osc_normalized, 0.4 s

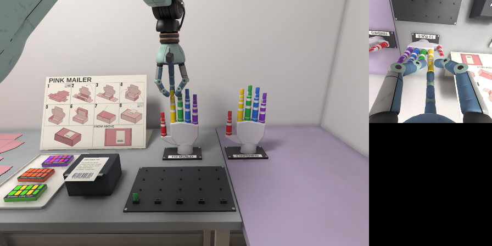R 573 125 238, 1 0 -100, -5 100 0, 21, tips 0 -18 146, 15 9 146, -17 10 146. Base. Camera -16 -276 400, 80 48 -36, 51 -86 -3

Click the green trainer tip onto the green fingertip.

[0.000, 0.000, 0.098, 0.000, 0.000, 0.000, 0.69, 0.000, 0.000, 0.000, 0.003, 0.002, 0.007, 0.000, 0.000, 0.000, 0.000, 0.000, 0.000]
